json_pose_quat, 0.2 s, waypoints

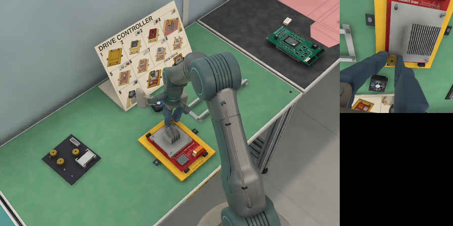R 560 -146 50, 1 10 -99, 11 99 10, 22. Base. Camera -120 407 1273, 46 -38 -80, -63 -78 1
{"arm": {"position": [0.560, -0.146, 0.050], "rotation": [0.004, 0.055, 0.997, 0.051], "gripper": 0.022}, "base": [0.000, 0.000, 0.000]}

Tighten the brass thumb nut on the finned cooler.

{"arm": {"position": [0.565, -0.147, 0.050], "rotation": [0.021, 0.282, 0.958, 0.050], "gripper": 0.000}}
